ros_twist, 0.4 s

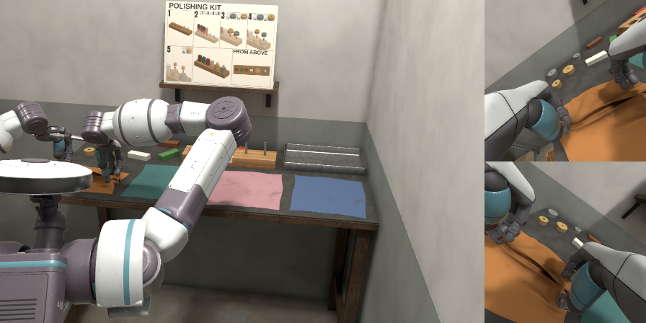R 767 -42 834, -1 1 -100, 98 -22 -1, 37, tips 21 29 153, 30 87 155, 6 86 154. L 819 130 848, 0 1 -100, -98 21 0, 0, tips 21 -50 152, 29 -68 155, 6 -72 153. Base. Camera -729 -361 1582, 90 -9 -43, -9 -100 3

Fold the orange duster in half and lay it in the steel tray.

right_twist: {linear: {x: 0.002, y: 0.000, z: -0.021}, angular: {x: 0.00, y: 0.00, z: 0.00}}
right_gripper: {position: 0.038}
right_thumb: {thumb_x: 0.000, thumb_y: 0.000, thumb_z: 0.000}
right_index: {index_x: 0.000, index_y: 0.000, index_z: 0.000}
right_middle: {middle_x: 0.000, middle_y: 0.000, middle_z: 0.000}
left_twist: {linear: {x: 0.000, y: 0.000, z: 0.000}, angular: {x: 0.00, y: 0.00, z: 0.00}}
left_gripper: {position: 0.000}
left_thumb: {thumb_x: 0.000, thumb_y: 0.000, thumb_z: 0.000}
left_index: {index_x: 0.000, index_y: 0.000, index_z: 0.000}
left_middle: {middle_x: 0.000, middle_y: 0.000, middle_z: 0.000}
cmd_vel: {linear: {x: 0.000, y: 0.000}, angular: {z: 0.000}}
